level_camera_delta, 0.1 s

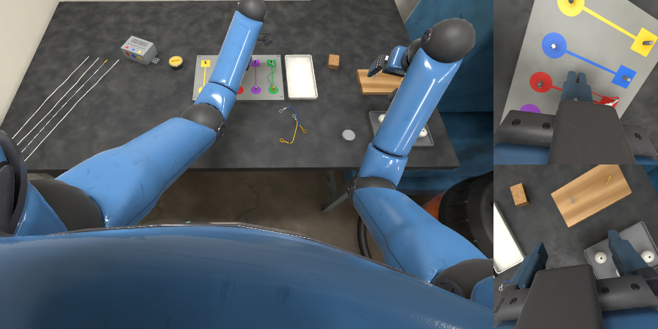R 391 497 480, 16 86 49, 95 0 -31, 94. L -51 611 590, -28 96 0, -24 -7 97, 3. Camera 642, 0 92 40, 100 0 0

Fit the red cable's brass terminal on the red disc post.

R500500500 L498500492507498498497
